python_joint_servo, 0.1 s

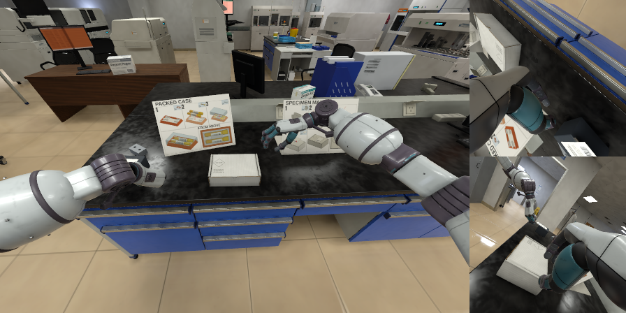R joints 78 50 -52 80 125 -70 -73, 759 -228 164, 4 43 -90, 5 90 43, 40, tips 21 28 153, 30 88 155, 6 88 155. L joints 71 66 -64 124 35 -62 -43, 681 319 108, 68 52 -51, -21 81 55, 12, tips 22 -35 153, 23 -81 154, 8 -54 93. Torso joints 483. Base. Camera 197 -7 624, 74 -6 -67, -9 -100 0
right.servo_j([1.359, 0.870, -0.913, 1.390, 2.186, -1.225, -1.283])
right.gripper.move(0.040)
right.move_thumb(0.021, 0.028, 0.153)
right.move_index(0.030, 0.088, 0.155)
right.move_middle(0.006, 0.088, 0.155)
left.servo_j([1.245, 1.146, -1.122, 2.170, 0.604, -1.091, -0.744])
left.gripper.move(0.012)
left.move_thumb(0.022, -0.035, 0.153)
left.move_index(0.023, -0.081, 0.154)
left.move_middle(0.008, -0.054, 0.093)
torso.move(0.483)
base.move(0.000, 0.000, 0.000)

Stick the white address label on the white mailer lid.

right.servo_j([1.359, 0.870, -0.913, 1.389, 2.185, -1.225, -1.283])
right.move_thumb(0.022, 0.028, 0.153)
left.servo_j([1.238, 1.210, -1.149, 2.173, 0.592, -1.007, -0.896])
left.move_thumb(0.021, -0.035, 0.153)
